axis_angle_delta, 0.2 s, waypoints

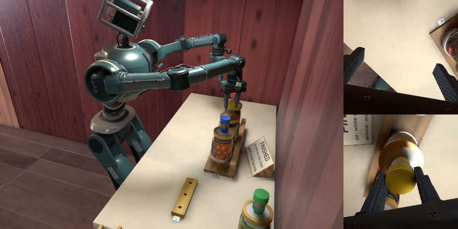R 543 72 247, 1 0 -100, -83 -55 -1, 42. L 404 380 279, -1 0 -100, 64 -77 0, 110. Base. Camera 653 -1095 791, -29 83 -47, 94 34 2

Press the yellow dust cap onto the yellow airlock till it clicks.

right position: 0.0 0.0 0.4; rotation: -0.20 0.57 0.80 0.9; gripper: 8.4
left position: 0.1 -0.1 -0.1; rotation: -0.09 0.20 0.98 0.6
base: 0.0 0.0 0.0
